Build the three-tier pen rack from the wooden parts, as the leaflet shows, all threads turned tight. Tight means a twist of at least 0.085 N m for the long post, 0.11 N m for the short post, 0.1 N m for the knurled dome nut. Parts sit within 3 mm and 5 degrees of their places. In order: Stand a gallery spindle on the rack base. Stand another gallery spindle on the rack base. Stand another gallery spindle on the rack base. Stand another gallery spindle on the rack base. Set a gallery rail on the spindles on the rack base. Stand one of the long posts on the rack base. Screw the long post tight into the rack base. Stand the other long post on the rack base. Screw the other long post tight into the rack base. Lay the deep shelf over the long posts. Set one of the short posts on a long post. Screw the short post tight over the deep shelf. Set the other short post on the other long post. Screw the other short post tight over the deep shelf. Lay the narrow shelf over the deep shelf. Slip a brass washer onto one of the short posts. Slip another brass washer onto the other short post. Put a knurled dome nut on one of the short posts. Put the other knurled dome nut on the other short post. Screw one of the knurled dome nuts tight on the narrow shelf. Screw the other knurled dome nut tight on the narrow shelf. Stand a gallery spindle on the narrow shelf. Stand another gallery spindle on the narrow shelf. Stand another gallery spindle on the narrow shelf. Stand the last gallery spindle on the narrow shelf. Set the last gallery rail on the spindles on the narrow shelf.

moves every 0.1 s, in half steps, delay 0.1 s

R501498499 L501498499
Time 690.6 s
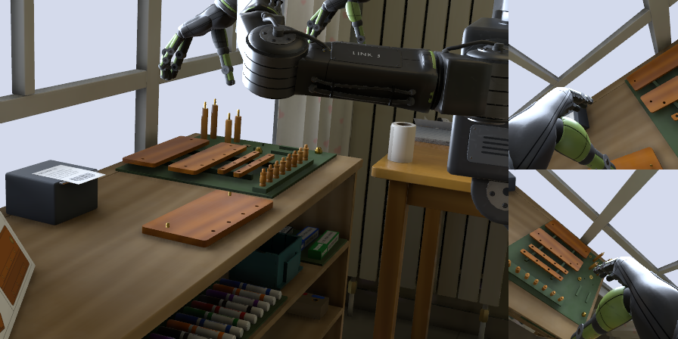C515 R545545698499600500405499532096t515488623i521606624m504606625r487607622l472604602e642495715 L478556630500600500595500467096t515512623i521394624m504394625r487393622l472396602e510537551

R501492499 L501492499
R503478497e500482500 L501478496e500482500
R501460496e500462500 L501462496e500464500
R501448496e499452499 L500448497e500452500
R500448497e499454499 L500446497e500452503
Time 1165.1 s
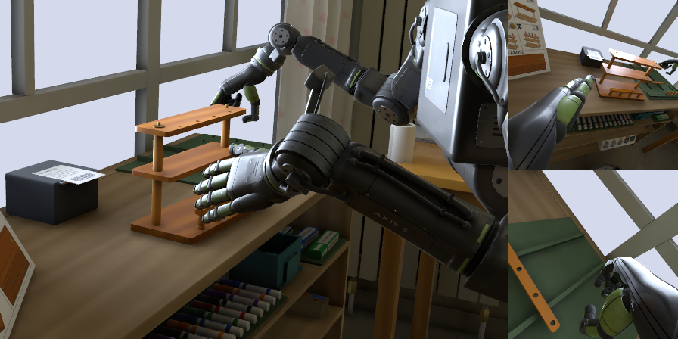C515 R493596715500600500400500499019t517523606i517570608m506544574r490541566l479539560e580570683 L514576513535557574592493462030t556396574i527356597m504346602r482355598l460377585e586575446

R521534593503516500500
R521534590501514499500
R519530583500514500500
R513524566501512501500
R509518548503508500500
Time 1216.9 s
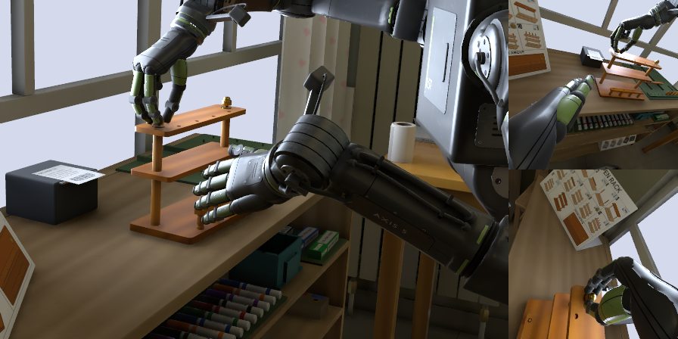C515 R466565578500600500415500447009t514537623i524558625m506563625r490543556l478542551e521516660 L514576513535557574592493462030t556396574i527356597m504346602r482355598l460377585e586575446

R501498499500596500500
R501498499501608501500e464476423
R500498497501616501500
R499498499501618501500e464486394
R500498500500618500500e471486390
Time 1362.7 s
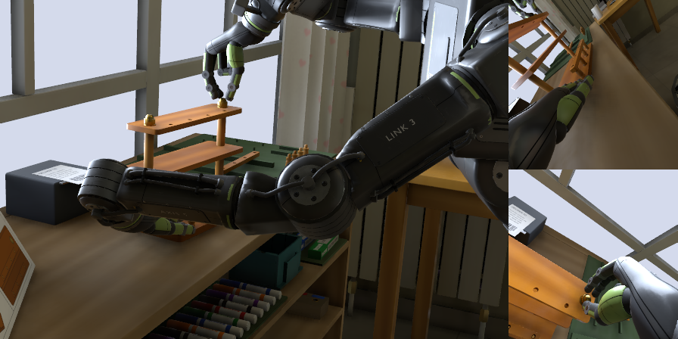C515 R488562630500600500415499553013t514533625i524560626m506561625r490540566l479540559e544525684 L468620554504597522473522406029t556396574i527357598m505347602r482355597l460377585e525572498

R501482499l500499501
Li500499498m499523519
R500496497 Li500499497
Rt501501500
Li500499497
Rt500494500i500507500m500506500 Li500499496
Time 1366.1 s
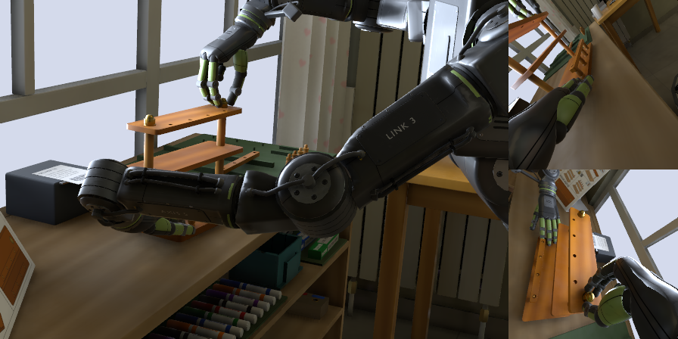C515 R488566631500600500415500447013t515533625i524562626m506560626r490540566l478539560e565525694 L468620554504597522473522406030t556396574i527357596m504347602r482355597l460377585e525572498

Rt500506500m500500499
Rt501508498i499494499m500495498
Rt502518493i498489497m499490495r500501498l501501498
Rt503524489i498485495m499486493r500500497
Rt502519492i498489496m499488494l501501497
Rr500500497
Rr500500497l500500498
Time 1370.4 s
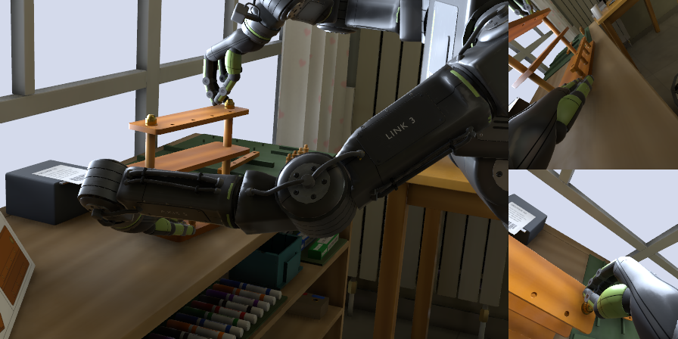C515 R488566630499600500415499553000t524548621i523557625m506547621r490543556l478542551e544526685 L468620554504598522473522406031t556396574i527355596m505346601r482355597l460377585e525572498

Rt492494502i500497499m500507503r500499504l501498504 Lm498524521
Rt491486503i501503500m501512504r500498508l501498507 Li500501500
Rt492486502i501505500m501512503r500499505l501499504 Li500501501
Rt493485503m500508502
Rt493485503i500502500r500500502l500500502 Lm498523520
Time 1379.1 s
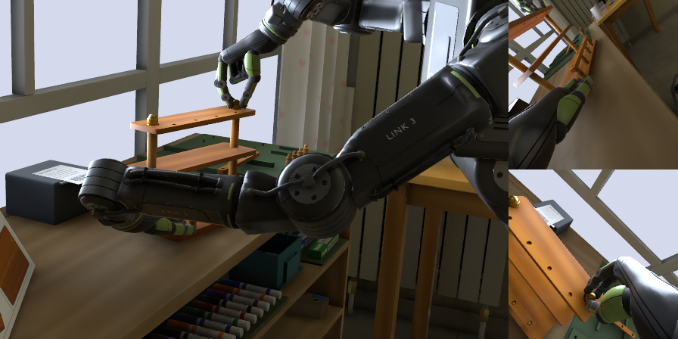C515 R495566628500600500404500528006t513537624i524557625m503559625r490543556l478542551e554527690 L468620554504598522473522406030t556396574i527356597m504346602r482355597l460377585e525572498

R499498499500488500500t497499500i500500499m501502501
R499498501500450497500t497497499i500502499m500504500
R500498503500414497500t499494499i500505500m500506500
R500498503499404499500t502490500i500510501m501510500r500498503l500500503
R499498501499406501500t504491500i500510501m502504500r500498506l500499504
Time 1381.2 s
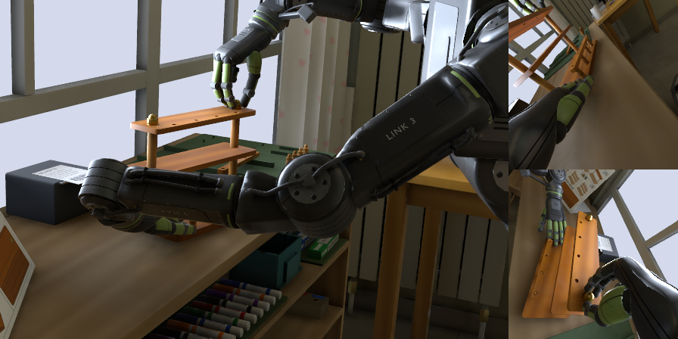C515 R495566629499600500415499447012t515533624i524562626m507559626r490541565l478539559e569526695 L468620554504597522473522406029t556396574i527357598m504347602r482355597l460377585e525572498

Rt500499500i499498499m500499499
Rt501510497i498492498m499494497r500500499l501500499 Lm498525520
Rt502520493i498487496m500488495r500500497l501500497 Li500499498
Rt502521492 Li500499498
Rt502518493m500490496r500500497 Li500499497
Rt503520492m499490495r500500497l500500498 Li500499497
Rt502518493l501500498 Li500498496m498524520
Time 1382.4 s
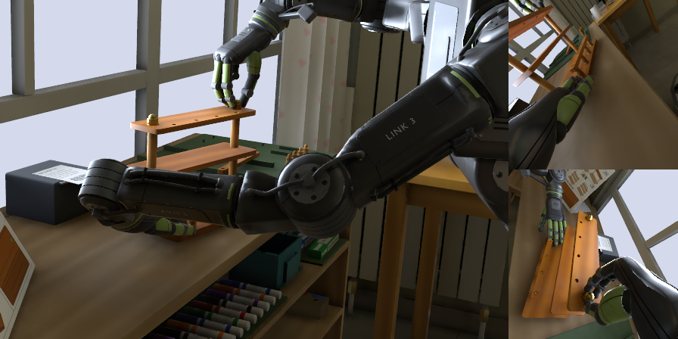C515 R495566629499600500415499447008t515535624i524560625m506558625r490541558l479541553e569526695 L468620554504598522473522406032t556396574i527353592m504346601r482355597l460377585e525572498

R501498499r500501498l500501498
hold
Lm498526521
Rt504520492i497488496m499489495r500502499
Rt504519493i497489496
R501498499501508499500t504523490i497486495m499488494
R501498499501522499500t503517494i498489496m500491496 Lm498526521
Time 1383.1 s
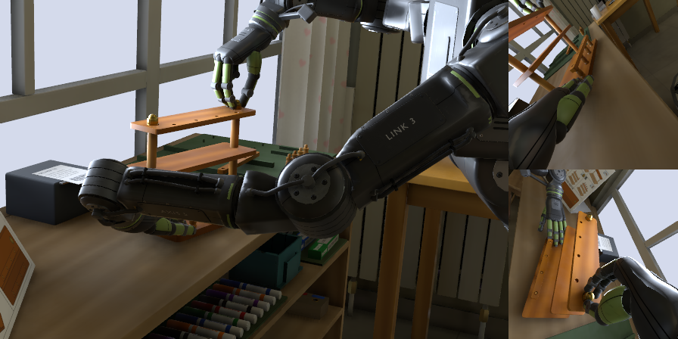C515 R495566629500600500415500448008t515536624i524560626m505558625r490543556l478542551e569526695 L468620554504598522473522406030t556396574i527356596m504346601r482355597l460377585e525572498

R501498499500534500500t504520492i498487495m500489495
R501498496500538500500t504518493m501493497
R501500496500538500500t504520492i497486495
R501498496500538500500t505523490i496485494m500492496e480494495
R500498494500538500500t507525489i496484494m499490495
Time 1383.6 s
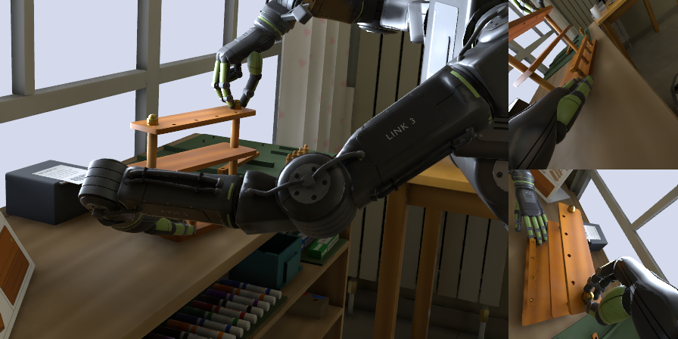C515 R495566629500600500403500476006t513536623i525559625m506556624r490543556l478542551e566526694 L468620554504598522473522406030t556396574i527356596m504346601r482355597l460377585e525572498

R500498494501538499500
R501498496501530499500t510525489i496485494
R500498497 Lm498526522
hold
Rt513525489
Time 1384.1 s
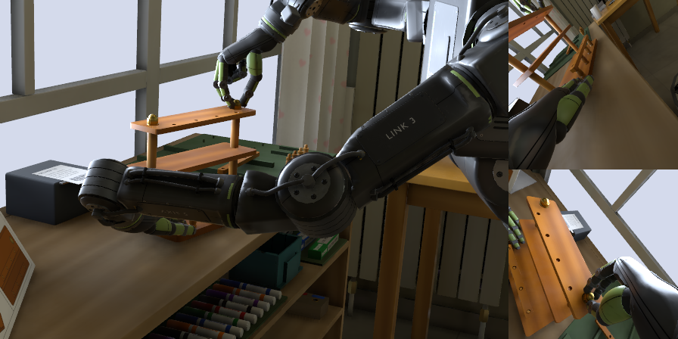C515 R495566629500600500400500500005t509537623i524558625m505556624r490543556l478542551e562526693 L468620554504598522473522406030t556396574i527356596m504346602r482355597l460377585e525572498

Lm497525521
R500498497500510500500
R500498497500524500500t514525489 Lm497525520
R499500496500534500500
R499500496501538499500t515525488i496485493m500488494
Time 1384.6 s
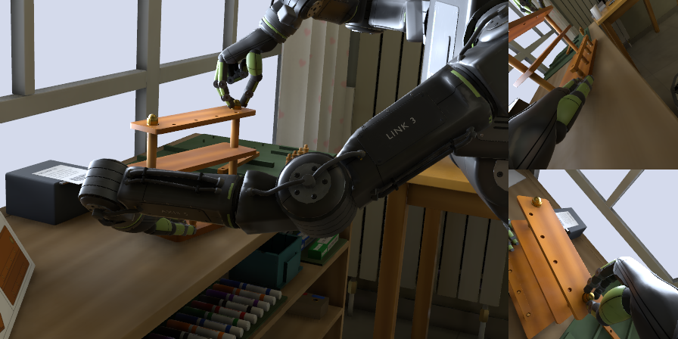C515 R495566628500600499401500514006t512537623i524558625m505558625r490543556l478542551e558526692 L468620554504597522473522406030t556396574i527356596m504346602r482355597l460377585e525572498

R499500496501530499500 Lm498526520
R499500499500516500500
hold
hold
Rt510520492i498490496m501489495
Rt503507498i499496499m500496499
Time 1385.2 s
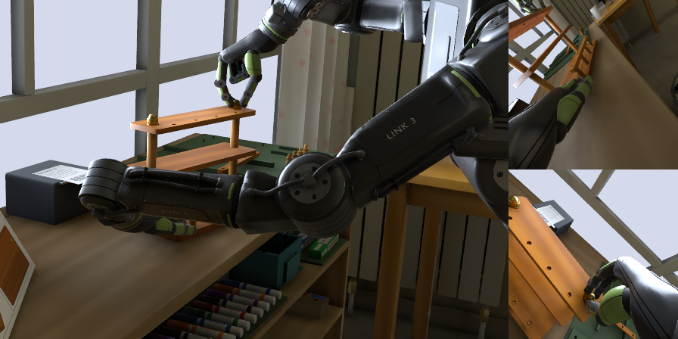C515 R495566628500600499404500527008t512536623i525557625m505559625r490543556l478542551e554527690 L468620554504598522473522406030t556396574i527356596m504347602r482355597l460377585e525572498

Rt500499500i500501500m500501500
R500500497t500497500i500503500m499503500
Rt501495500i500505500m499505500
Rt503490501i499511500m500510500r500498504l500499501 Lm499526521
Ri499511500m501508500l501498505
Rt502494501i499507500m502505500r500498507l500499504
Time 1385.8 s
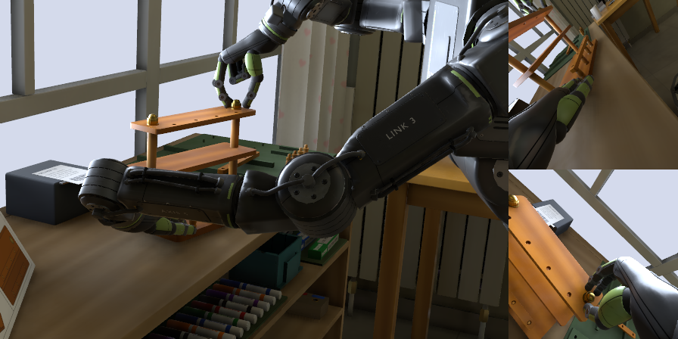C515 R495567628500600499404500528026t514527624i524568625m504568625r490542559l478540553e554527690 L468620554504597522473522406030t556396574i527356596m504347602r482355597l460377585e525572498

Ri500501500l500499503
Rt501500500m501500500r500500502l500500502
Rr500500502 L501516490
R500494497r500500502l500500502 L501500490
R500490497 L500480489
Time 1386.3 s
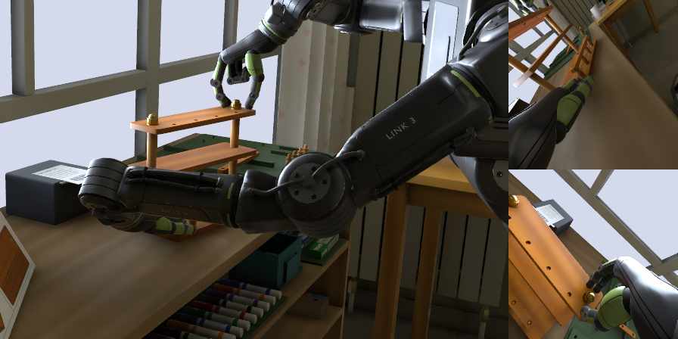C515 R495566628500600499404500528029t515525624i524569625m506569625r490541564l478540557e554527690 L468618554504598521473521406028t556396574i527356596m504351607r482355597l460377585e525572497

R500480497r500500502l500500502 L494462483m498523518
R501470499i500501500l501499502 L490448476490496499500m499522515
R503454506t500506499i500499500m500497499 L484438453489482489500m500513509
R506446520501498499500t500501500m500499500 L488432429487466479500m501496498
R513472549501490501500t501507499i499497500m500497499r500500499l500500499 L522436426487450468500m501481487
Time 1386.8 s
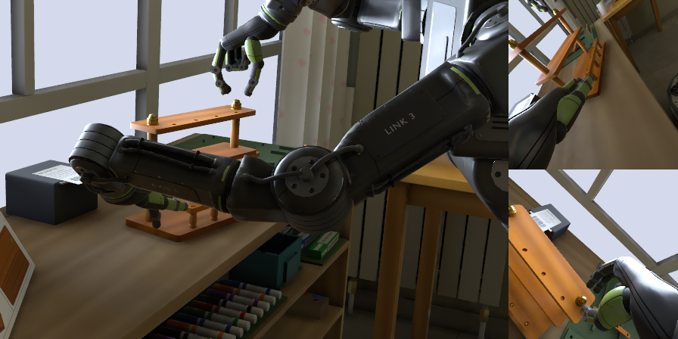C515 R495558630500600500404500527025t515528624i524568625m506567625r490541566l479539559e555524690 L465606544510599514487515402017t556396574i527356596m503372623r482355597l460377585e523568490

R522510580500480503500t500498501i500501501m500501501r500499500l500501500 L560440433491440458500m501480484
R531536592500476503500t500506499i500498500m500497500r500500499l500501499 L584444440495434453500m501485487
R532542585500478503500t500496501i501500500m500501501r500500501l500500501 L590444443501432450500m501492492
R520528551500488503500 L590448443509432450500m500494494e591520410
R506508517i500501500 L590450440515432453500
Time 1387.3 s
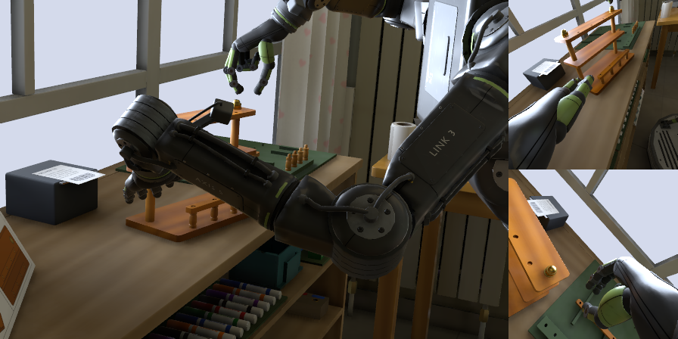C515 R501564650498600500401498511024t515528624i524567625m506567625r491540566l479539559e585522697 L487590529538588527549505413029t556396574i527356596m504349605r482355597l460377585e543574466

Rt500498500 L591452438519434455500
L590452443525436457500m500499499
L583456450527444464500
L573464457524452473500
R503498500 L555474467520464480500
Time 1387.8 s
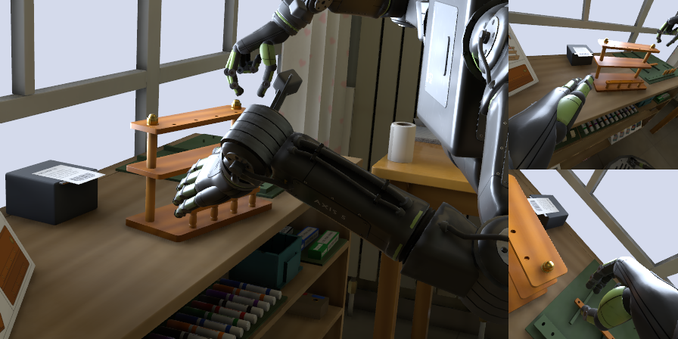C515 R501564650498600500401498511027t515526624i524568625m506568625r491540566l479539560e585522697 L509578516539564566588496452030t556396574i527356596m504347602r482355597l460377585e577573446

L537482477515474487500
L518490487
L504496496503496497500
hold
hold
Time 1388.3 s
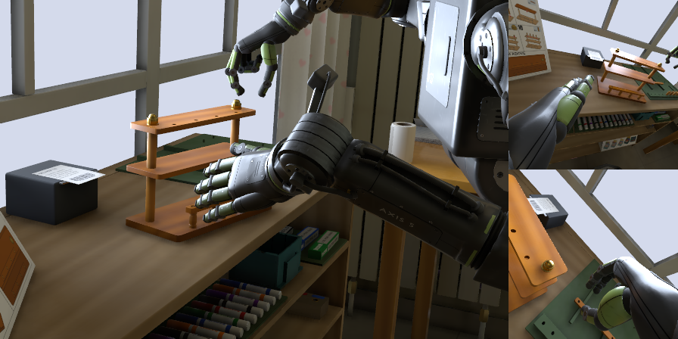C515 R501564650498600500401498511027t515526624i524568625m506568625r491540566l479539560e585522697 L514575513534557574593493463030t556396574i527356596m504347602r482355597l460377585e588571445

hold
hold
hold
L500500500
hold
L500500500
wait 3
R499498499501498501500
R499496496503496500500
R496494493503494500500
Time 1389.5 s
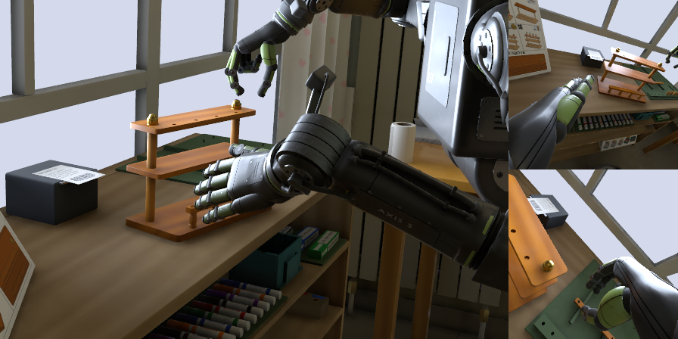C515 R501564650497600501401497510027t515526624i524568625m506568625r491540566l479539560e585522697 L514576513534557574592493462030t556396574i527356596m504347602r482355597l460377585e588572445

R493492490503492500500
R490492487506490500500
R490490485506488500500
R490490482507484501500
R490490479507482501500
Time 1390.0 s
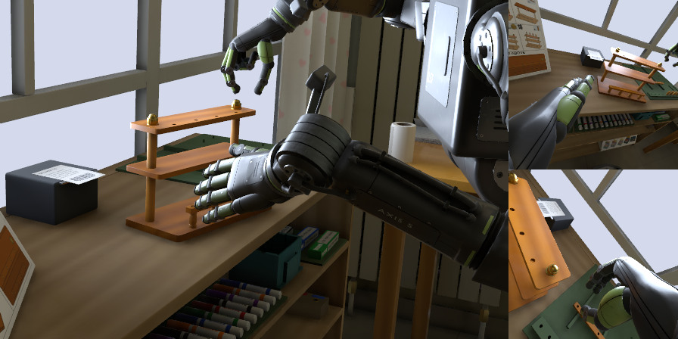C515 R498562647497600505400497500027t515526624i524568625m506568625r491540566l479539560e580523697 L514576513534557574592493462030t556396574i527356596m504347602r482355597l460377585e588572445

R487488476506482500500e472514497 Le499500501
R487488473504482501500e472520495
R488490472504480501500e470524493
R487486473503478503500e472528492
R488488475503478503500e472534492
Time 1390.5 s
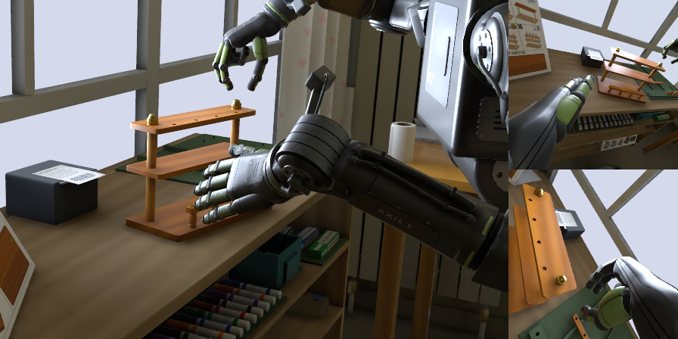C515 R495559641494599509402496482027t515526624i524568625m506568625r491540566l479539560e572528696 L514576513534557574592493462030t556396574i527356596m504347602r482355597l460377585e587572445

R490490476500480503500e477538492
R493490479497480503500e480544489
R496492484497482503500e484546487
R496496490497484503500e486552486
R497496497496486504500e493554485
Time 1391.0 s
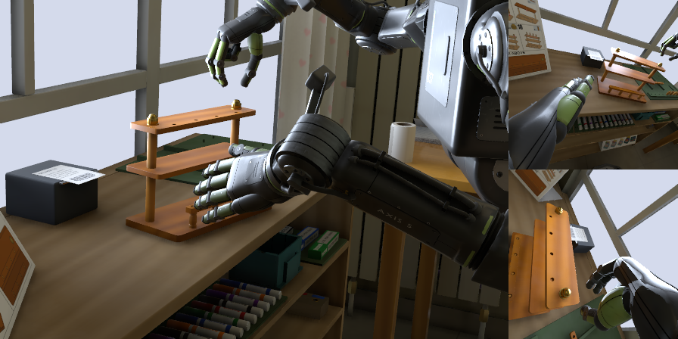C515 R492557635490599507407493465027t515526624i524568625m506568625r491540566l479539560e567540693 L514576513534557574592493462030t556396574i527356596m504347602r482355597l460377585e588572445

R501500504494488503500e501558484
R506502514493490501500e513562484
R509506525493494501500e518560481
R512512534493498501500e527558481
R516516541493500501500e532556481
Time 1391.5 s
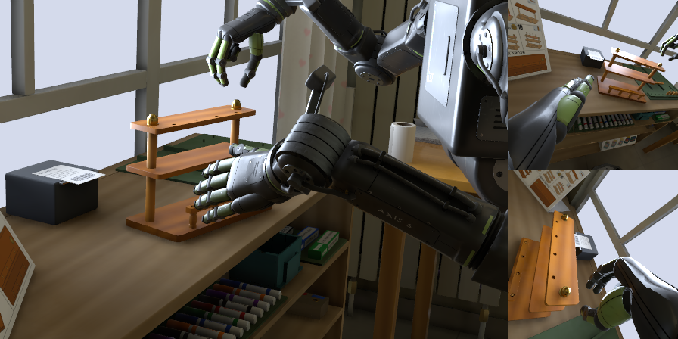C515 R493558639488599500410489457027t515526624i524568625m506568625r491540566l479539560e571556688 L514576513534557574592493462030t556396574i527356596m504347602r482355597l460377585e588572445

R520518548494502500500e538552481
R526520554494504500500e542548480
R532524559496506499500e548542480
R536528560497506497500
R540526562500508497500
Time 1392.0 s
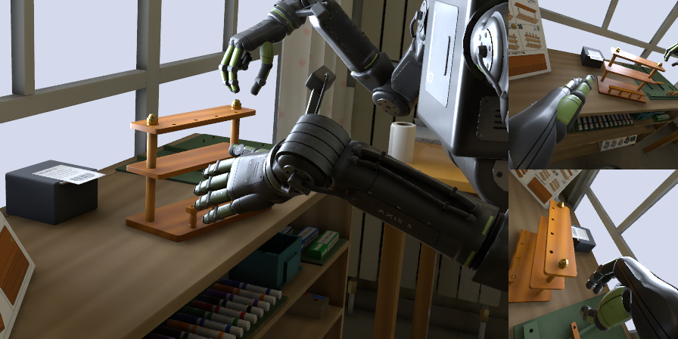C515 R500565653487599494409486461027t515526624i524568625m506568625r491540566l479539560e583569682 L514576513534557574592493462030t556396574i527356596m504347602r482355597l460377585e588572445

R543526562500510497500
R546526559501510496500
R547524555501510496500e551514485
R546522550503510494500e549508490
R546518545503508494500e542506488
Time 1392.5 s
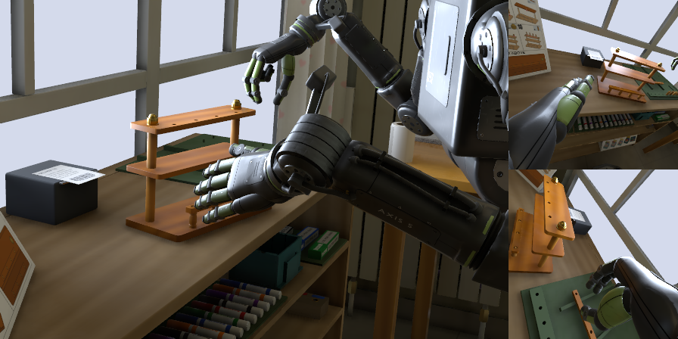C515 R512572669489599495405488470027t515526624i524568625m506568625r491540566l479539560e597575677 L514576513534557574592493462030t556396574i527356596m504347602r482355597l460377585e588572445

R543514539501506496500e538504487
R537512534503506497500e532502490
R530510527504506496500e527500493
R523506520e518500496
R514504511501502499500e513500496
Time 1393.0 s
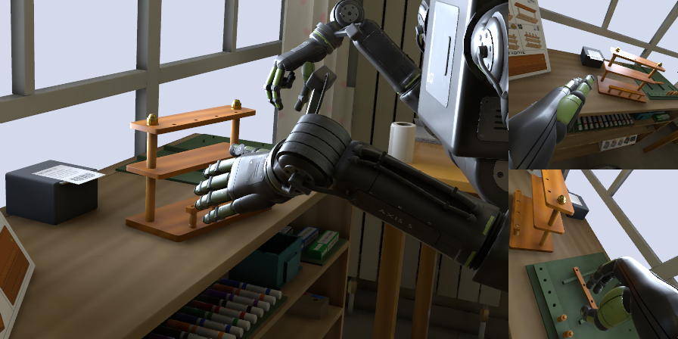C515 R522576678492600498403492475027t515526624i524568625m506568625r491540566l479539560e605576675 L514576513534557574592493462030t556396574i527356596m504347602r482355597l460377585e588572445

R506502506500502497500
R501498501
hold
hold
hold
hold
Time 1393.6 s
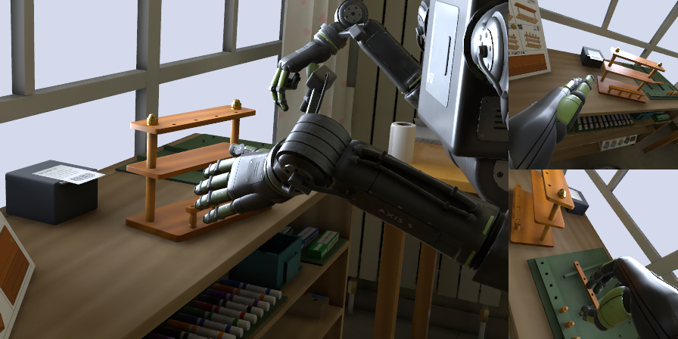C515 R524576680494600498403493476027t515526624i524568625m506568625r491540566l479539560e606576675 L514576513534557574592493462030t556396574i527356596m504347602r482355597l460377585e588572445

R497500500
hold
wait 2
R500518500
R500542500
R499564499
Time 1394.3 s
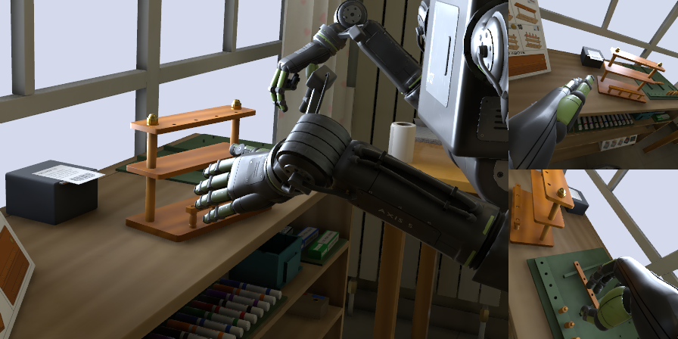C515 R524579680494600498403493476027t515526624i524568625m506568625r491540566l479539560e607577673 L514576513534557574592493462030t556396574i527356596m504347602r482355597l460377585e588572445

R499574499500500503500
R500570500
R500554500
R499528499
R500508500
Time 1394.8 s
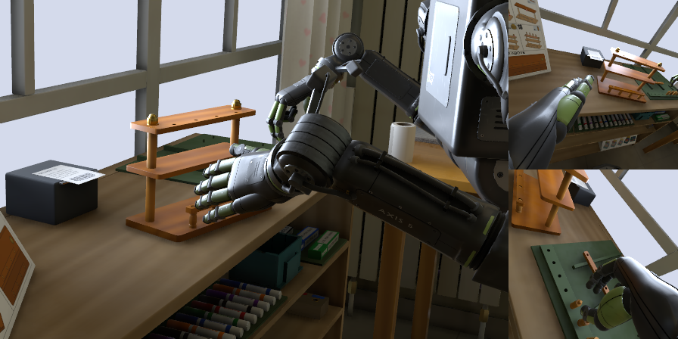C515 R523596680493600498403492476027t515526624i524568625m506568625r491540566l479539560e611583665 L514576513534557574592493462030t556396574i527356596m504347602r482355597l460377585e588572445

R500500500
hold
R500500500
R500510500
R501524501
R501534501
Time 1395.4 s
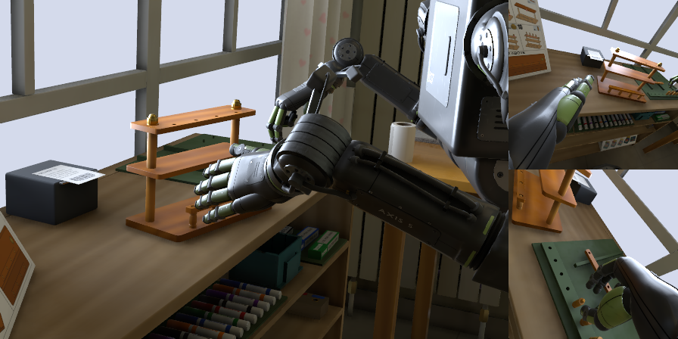C515 R524598680492600498403492476027t515526624i524568625m506568625r491540566l479539560e612583663 L514576513534557574592493462030t556396574i527356596m504347602r482355597l460377585e588572445

R500538500501500499500
R500532500
R499520499500500500500
R499510499
R500504500
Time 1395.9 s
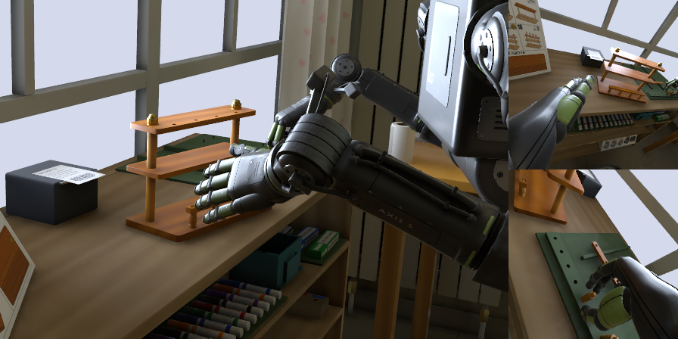C515 R524606680493600498403493476027t515526624i524568625m506568625r491540566l479539560e613585661 L514576513534557574592493462030t556396574i527356596m504347602r482355597l460377585e588572445

hold
hold
Rt500505500i500496500m500495500
hold
Ri500496500m500494500
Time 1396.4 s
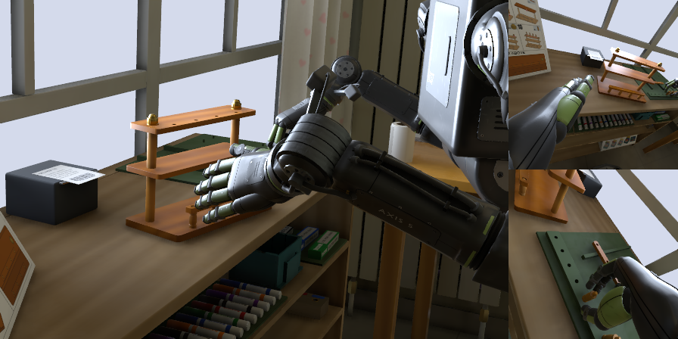C515 R524606680493600498403493476020t515529624i524565625m506564626r491540566l479539560e613585661 L514576513534557574592493462030t556396574i527356596m504347602r482355597l460377585e588572445

Rt500504500i500495500m500494500
Rt500504500m500495500
Ri500495500m500494500
Rt500504500i500495500m500494500
Rt500504500i500495500m500494500
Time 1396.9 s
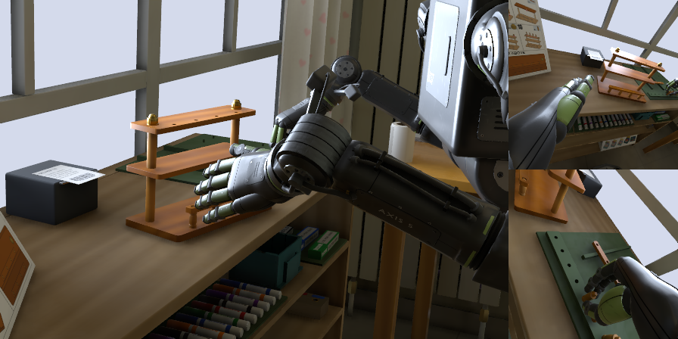C515 R524606680493600498403493476008t515534624i524559625m506556626r491540566l479539560e613585661 L514576513534557574592493462030t556396574i527356596m504347602r482355597l460377585e588572445

Rt500504500i500495500m500494499
Rt500502499i499499499m500498499
Rt500507498i499497499m500497498r500500498l500500498
Rt501511496i499496498m500497497r500500497l501500497
hold
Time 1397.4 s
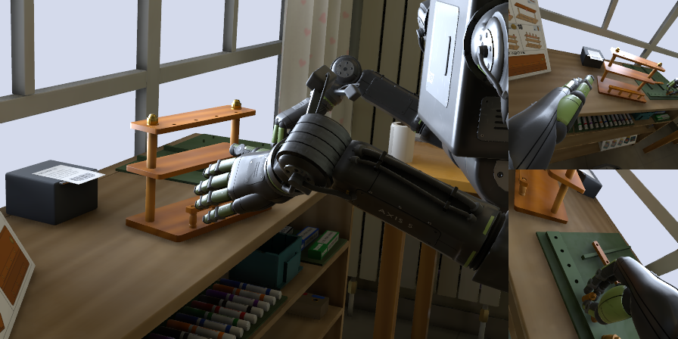C515 R524606680493600498403493476004t516536624i524557626m506554625r491540564l479539557e613585661 L514576513534557574592493462030t556396574i527356596m504347602r482355597l460377585e588572445

R499496499i499494498m500495498r499500497l501501497
R499490499t500509497r499500497
R500482500i498493498m499494498l500500498
R499476499r500500497l500500498
R491458489
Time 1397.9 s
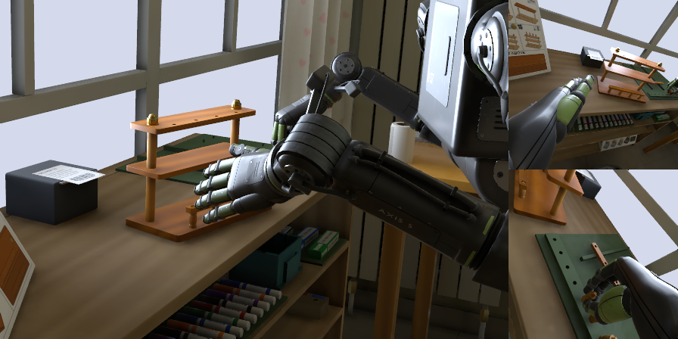C515 R524603680493600498403493476003t516536624i524557626m506552625r490540561l479540555e613584662 L514576513534557574592493462030t556396574i527356596m504347602r482355597l460377585e588572445

R481440479m500496498r500501497l500501498
R466428461
R454426444m500499499r500501498l500501498
R448426435e434484542
R447428434e425478542
